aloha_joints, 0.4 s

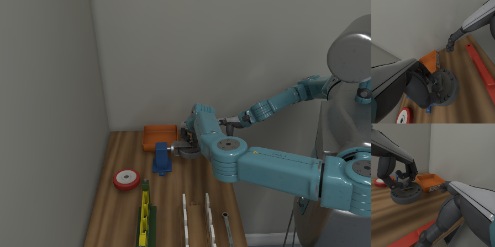R joints 32 63 -52 129 13 -58 111, 470 -220 960, 32 50 -80, 87 -48 5, 96, tips 15 -36 107, 21 130 107, 4 130 108. L joints 87 -6 -94 60 66 -50 31, 551 -142 984, 1 0 -100, -73 69 0, 5, tips 18 -33 107, 18 -63 108, 6 -43 74. Torso joints 357. Base. Camera 245 848 1745, 26 -80 -54, -95 -31 0
[1.520, -0.098, -1.636, 1.050, 1.155, -0.874, 0.533, 0.05, 0.018, -0.033, 0.107, 0.018, -0.063, 0.108, 0.006, -0.043, 0.074, 0.556, 1.095, -0.908, 2.251, 0.220, -1.017, 1.946, 1.00, 0.015, -0.036, 0.107, 0.021, 0.130, 0.107, 0.004, 0.130, 0.108, 0.357, 0.000, 0.000, 0.000]

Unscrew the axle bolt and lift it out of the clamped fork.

[1.513, -0.156, -1.627, 0.982, 1.156, -0.880, 0.520, 0.03, 0.018, -0.033, 0.106, 0.018, -0.060, 0.107, 0.006, -0.044, 0.075, 0.555, 1.096, -0.908, 2.250, 0.221, -1.014, 1.946, 1.00, 0.014, -0.037, 0.107, 0.021, 0.130, 0.107, 0.004, 0.130, 0.108, 0.357, 0.000, 0.000, 0.001]
